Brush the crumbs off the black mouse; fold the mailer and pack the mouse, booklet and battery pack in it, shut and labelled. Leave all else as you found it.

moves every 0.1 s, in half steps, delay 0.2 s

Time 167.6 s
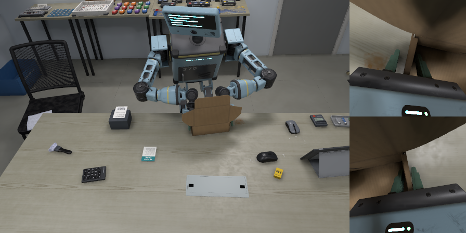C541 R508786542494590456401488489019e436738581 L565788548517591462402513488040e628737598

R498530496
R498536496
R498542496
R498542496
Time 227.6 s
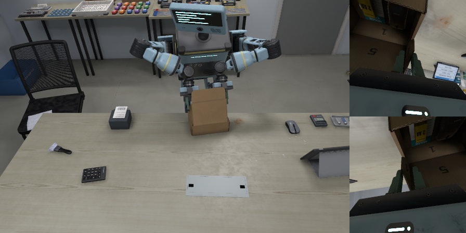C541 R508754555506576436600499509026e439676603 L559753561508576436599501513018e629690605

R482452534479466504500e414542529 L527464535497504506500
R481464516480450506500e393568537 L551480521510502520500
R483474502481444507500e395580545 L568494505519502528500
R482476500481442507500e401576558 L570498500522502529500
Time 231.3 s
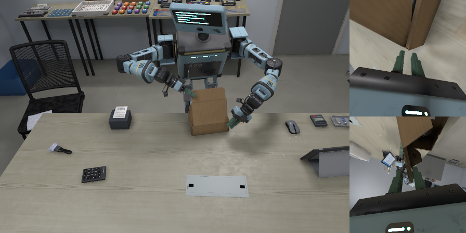C541 R515730555581556482490544589026e410706612 L561775535439579493579561509018e635723604

L491508505
R500500500
hold
R500500500502500499500
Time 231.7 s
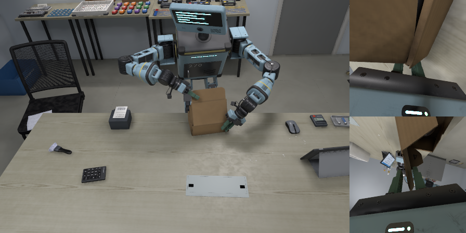C541 R519733554581556482490544589026e413706610 L556781536439579493578561509018e633726603

hold
L502498499
hold
hold
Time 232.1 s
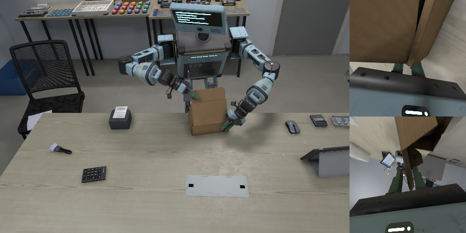C541 R519733554581555482490543590026e413706610 L556781536439579492578561509018e633726603

hold
R500500500500500500474
hold
hold
hold
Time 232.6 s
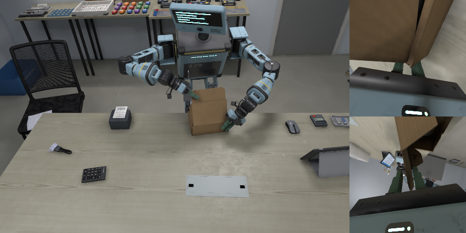C541 R519733554581555482491543590023e413706610 L556781536439579492578561509018e633726603

hold
hold
R499504503486500498500e491496509
R499508507461500495500
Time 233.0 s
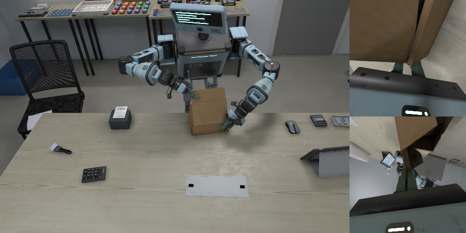C541 R519733554581555482491543590002e413706610 L556781536439579492578561509018e633726603

R498510510447500493500
R498514510443500494500
R498514505445500494500e479490524
R500512504457500495500e487500514
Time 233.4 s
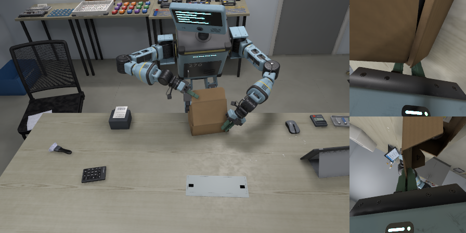C541 R518734555583546467492567574002e409707614 L556781536439579492578561509018e633726603

R501510502464500496500e488534508 Le500502500
R500510500466500495500e488564508
R500510500463502494500 Le499494498
R499510498461502493500
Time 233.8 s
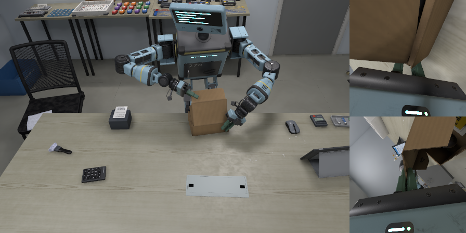C541 R519736557584531456494586550002e406709617 L556781536439579492578561509018e633726603

R498510496458502492500
R498510496456502493500
R500510496456502493500
R500510496456502493500
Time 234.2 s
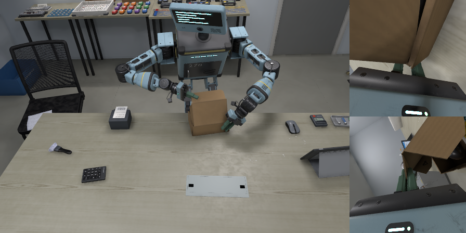C541 R518738558585514449497597523002e404727621 L556781536439579492578561509018e633725603

R499512494456502493500
R498512492453502493500
R496508493473504496500
R498496496514504502500e499498498
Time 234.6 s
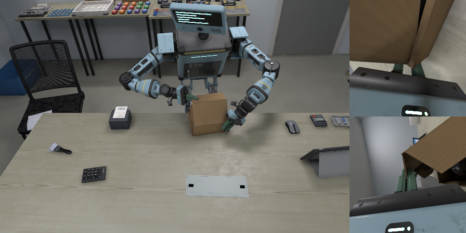C541 R519741558586495449501600491002e406747626 L556781536439579492578561509018e633725603

R498488496548504507500
R499484498558502508500
R500484496560502507500
R499484494560502507500e500426469
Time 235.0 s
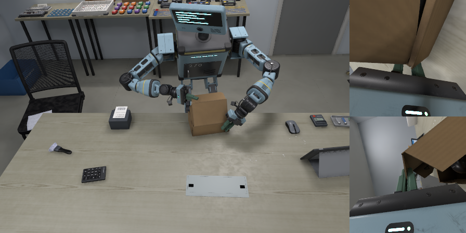C541 R518739557585504448499600506002e406748626 L556781536439579492578561509018e633725603

R500488496548500507500e503446476
R499494498524500503500
R500498500507500501500
hold
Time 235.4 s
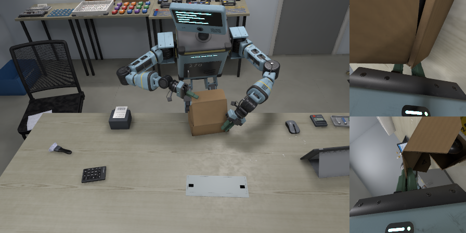C541 R518736556584527453495590543002e405732620 L556781536439579493578561509018e633725603

hold
R500500500499500498540
R500500500499500498540
R500500500500500500540
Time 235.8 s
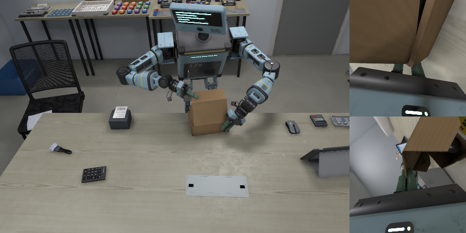C541 R518736557584527453495590544002e406731619 L556781536439579492578561509018e633725603

R500498500500500500540
hold
R500500500
R496500502
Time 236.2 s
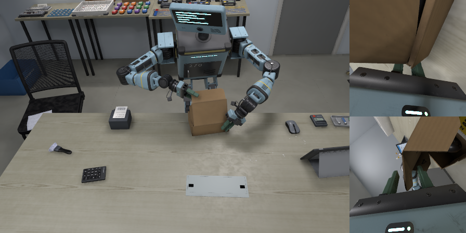C541 R518736557584527453495590544053e406731619 L556781536439579492578561509018e633725603

R468490516503500501500
R434476534505500502500
R435464527514506511500
R463460506524514526500
